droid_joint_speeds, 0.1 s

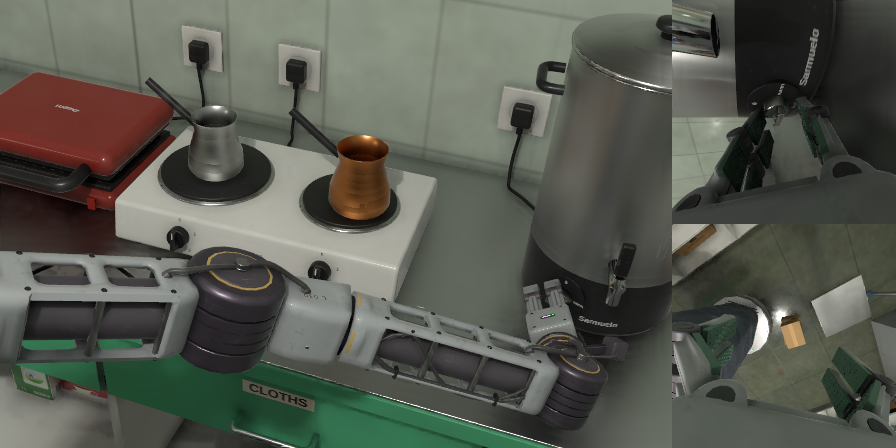R joints 17 111 5 134 -60 91 -137, 353 -337 270, 0 0 -100, 0 -100 0, 112. L joints 71 6 -88 33 6 -79 -142, 858 278 45, 56 77 -31, 18 -47 -86, 42. Torso joints 350. Camera 179 -358 814, 38 71 -59, 90 -44 4

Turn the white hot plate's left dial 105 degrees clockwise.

[0.01, 0.00, -0.01, 0.00, 0.00, 0.00, 0.00, 0.00, 0.01, 0.19, 0.01, 0.57, -0.03, -0.37, 0.05, 0.62, 0.000]
